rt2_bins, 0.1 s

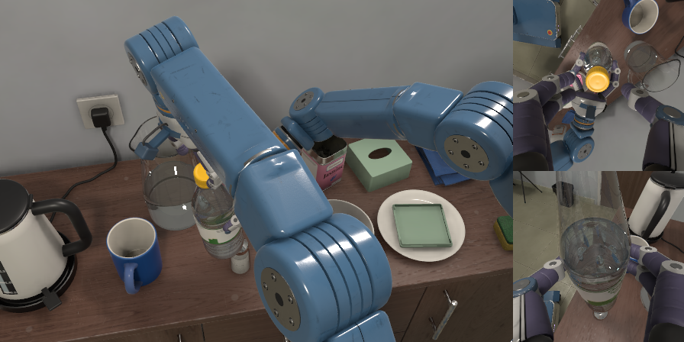R 656 62 263, 10 85 -52, 99 -7 7, 66, tips 0 -44 145, 12 39 146, -12 39 146. L 644 94 419, 7 -17 -98, 99 15 4, 58, tips 0 38 146, 12 -38 147, -12 -37 147. Camera 150 376 1074, 50 -40 -77, -62 -78 0

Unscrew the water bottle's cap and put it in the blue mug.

0 128 128 128 128 128 128 151 128 128 128 128 128 128 128 128 128 128 127 122 129 128 129 153 128 127 128 128 129 128 128 129 128
